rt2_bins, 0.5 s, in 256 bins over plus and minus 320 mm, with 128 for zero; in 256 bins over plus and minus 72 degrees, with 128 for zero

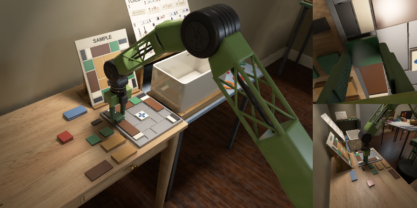R 971 -21 36, 0 0 -100, -6 -100 0, 45. Base. Camera 242 667 890, 48 -63 -61, -74 -66 10

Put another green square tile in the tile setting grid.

0 128 128 123 128 128 128 168 128 128 128
